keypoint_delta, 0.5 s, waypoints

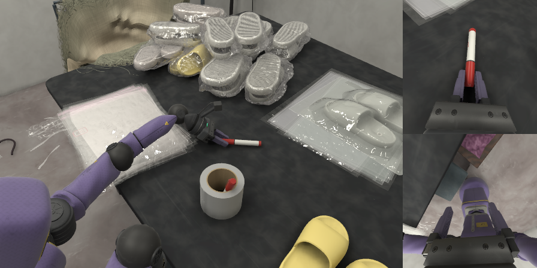R -95 609 220, 0 100 0, -13 0 -99, 68. L 68 730 744, 82 56 -10, -11 0 -99, 18. Camera 744, -1 69 73, 100 1 0

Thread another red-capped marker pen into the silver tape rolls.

R500500500 L497487499502500517498500481
